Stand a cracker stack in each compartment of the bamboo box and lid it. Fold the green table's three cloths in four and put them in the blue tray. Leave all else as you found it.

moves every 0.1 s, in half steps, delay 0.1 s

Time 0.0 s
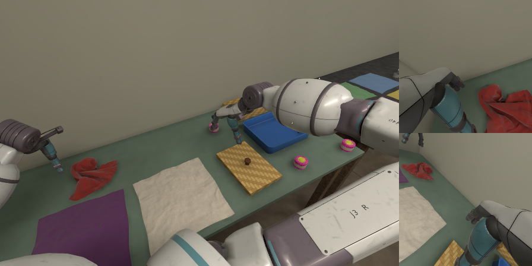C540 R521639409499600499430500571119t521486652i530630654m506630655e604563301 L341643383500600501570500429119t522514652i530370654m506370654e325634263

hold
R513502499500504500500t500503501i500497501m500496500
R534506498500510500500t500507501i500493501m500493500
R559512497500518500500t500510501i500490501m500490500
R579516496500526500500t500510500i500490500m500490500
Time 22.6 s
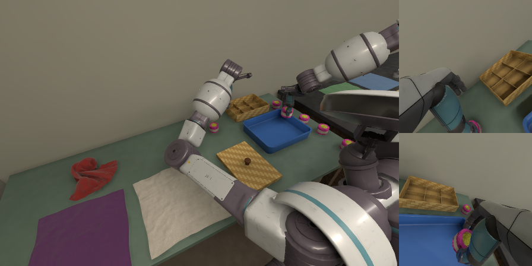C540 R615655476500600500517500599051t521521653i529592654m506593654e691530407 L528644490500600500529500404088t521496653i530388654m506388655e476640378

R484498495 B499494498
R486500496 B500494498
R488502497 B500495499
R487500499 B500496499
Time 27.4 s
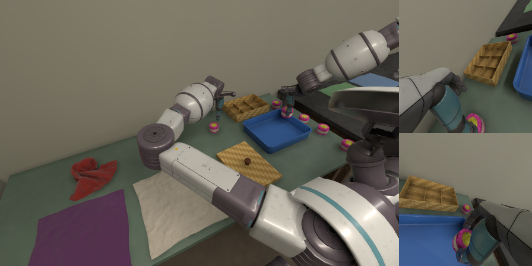C540 R615654476500600500517500599051t521521653i530592655m506593654e691528410 L518662485500600501479501402088t521496653i530388654m506388655e459607357

L473536487498524499500
L482524491498516499500
L491512496500508500500
hold
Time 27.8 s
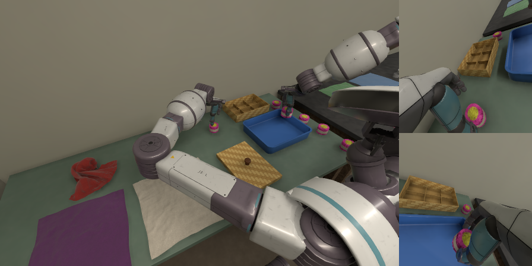C540 R615655475500600500517500599051t521521653i530592655m506593654e691528410 L514668483500600500467500406088t521496653i530388654m506388655e457612355

hold
hold
L500510500
L501522498
L501536498
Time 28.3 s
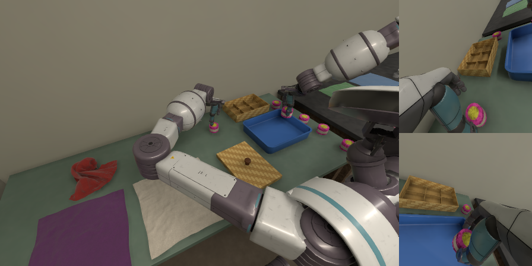C540 R615655475500600500517500599051t521521653i530592655m506593654e691528410 L514669483500600501466500406088t521496653i530388654m506388655e457612355

L500544500e501516503
L498546499e501516503
L501540498e501516503
L501532498e500514500
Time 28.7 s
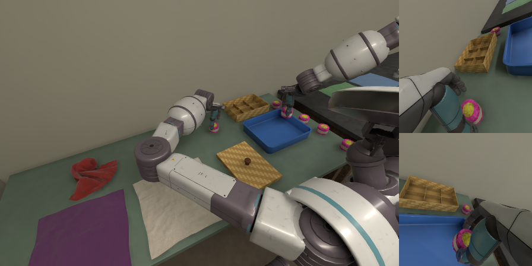C540 R615655475500600500517500599051t521521653i530592655m506593654e691528410 L514677483500600500466500406088t521496653i530388654m506388655e457616355

L501522498
L500510500
L500504500
hold
